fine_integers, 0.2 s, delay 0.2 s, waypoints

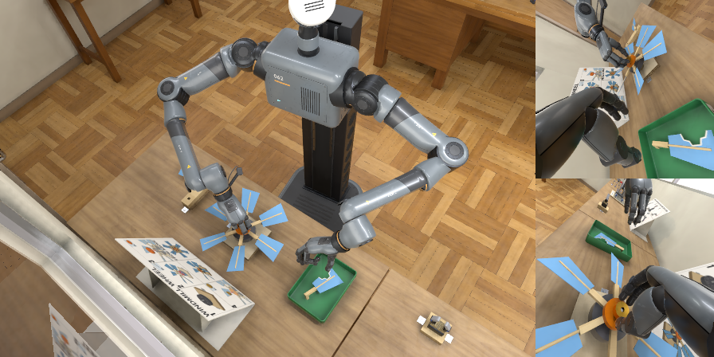R 503 -34 113, 1 1 -100, 47 88 1, 28, tips 12 24 123, 25 68 124, 6 70 125, -14 43 56. L 528 275 170, 40 4 -92, -17 99 -3, 63, tips 16 -7 123, 27 -86 125, 6 -86 125, -13 -40 67. Base. Camera 948 499 1397, -42 -36 -83, -52 85 -10
50342,-3363,11272,7658,30399,156,2816,1201,2427,12327,2546,6820,12411,560,6967,12519,-1358,4302,5613,52845,27476,16987,-2396,27170,57,6314,1630,-658,12333,2717,-8639,12470,560,-8606,12460,-1312,-4036,6665,0,0,0

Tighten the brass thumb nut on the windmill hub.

49156,-5259,14272,7660,30412,120,7471,1645,-13,12393,2833,9453,12459,560,9409,12476,-1341,4104,6496,52825,27572,16933,-2396,27167,52,6411,1617,-614,12333,2752,-8654,12471,560,-8623,12463,-1321,-4059,6647,-2,-1,-2
